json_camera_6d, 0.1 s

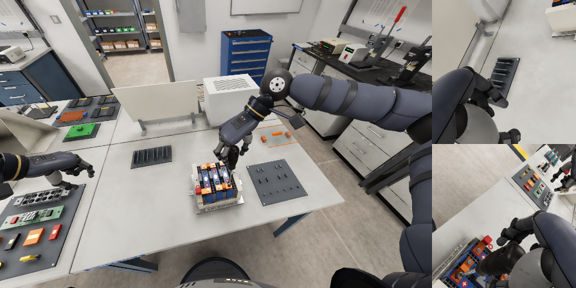R 53 35 467, 0 67 74, -91 31 -28, 44, tips 15 17 124, 24 76 126, 6 77 125, -10 41 66, -21 39 60. L -418 113 479, 0 67 74, -53 63 -57, 19, tips 15 -23 125, 16 -70 125, 6 -43 74, -10 -40 66, -21 -39 59. Base. Camera 674, 0 -67 -74
{"right": {"position": [0.053, 0.035, 0.467], "rotation": [0.424, 0.675, -0.604, -0.906, 0.315, -0.284], "gripper": 0.044, "thumb": [0.015, 0.017, 0.124], "index": [0.024, 0.076, 0.126], "middle": [0.006, 0.077, 0.125], "ring": [-0.010, 0.041, 0.066], "little": [-0.021, 0.039, 0.060]}, "left": {"position": [-0.418, 0.113, 0.479], "rotation": [0.848, 0.393, -0.356, -0.530, 0.629, -0.568], "gripper": 0.019, "thumb": [0.015, -0.023, 0.125], "index": [0.016, -0.070, 0.125], "middle": [0.006, -0.043, 0.074], "ring": [-0.010, -0.040, 0.066], "little": [-0.021, -0.039, 0.059]}, "base": [0.000, 0.000, 0.000]}

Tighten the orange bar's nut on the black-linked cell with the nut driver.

{"right": {"position": [0.053, 0.034, 0.469], "rotation": [0.422, 0.675, -0.605, -0.906, 0.315, -0.282], "gripper": 0.044, "thumb": [0.016, 0.017, 0.124], "index": [0.024, 0.077, 0.126], "middle": [0.006, 0.077, 0.125], "ring": [-0.010, 0.041, 0.066], "little": [-0.021, 0.039, 0.059]}, "left": {"position": [-0.419, 0.113, 0.480], "rotation": [0.848, 0.393, -0.357, -0.531, 0.629, -0.568], "gripper": 0.019, "thumb": [0.016, -0.023, 0.125], "index": [0.015, -0.070, 0.125], "middle": [0.006, -0.044, 0.074], "ring": [-0.010, -0.040, 0.066], "little": [-0.021, -0.039, 0.059]}, "base": [0.000, 0.000, 0.000]}
